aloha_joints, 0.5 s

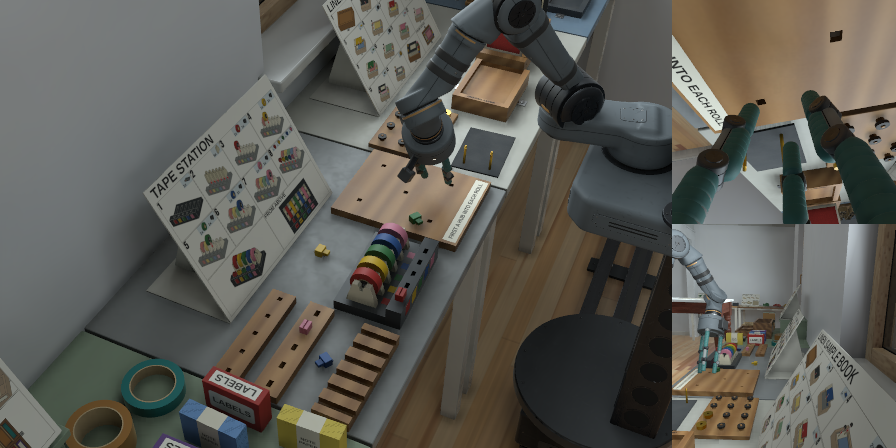R joints -11 -36 29 118 -43 69 104, 439 122 71, 2 -51 -86, 85 47 -26, 45. Torso joints 669. Base. Camera -18 1525 1232, 33 -67 -67, -90 -44 -1
[-0.200, -0.631, 0.501, 2.059, -0.758, 1.202, 1.814, 0.35, 0.669, 0.000, 0.000, 0.000]

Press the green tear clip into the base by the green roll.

[-0.168, -0.567, 0.490, 1.974, -0.613, 1.233, 1.589, 0.28, 0.669, 0.000, -0.001, 0.000]
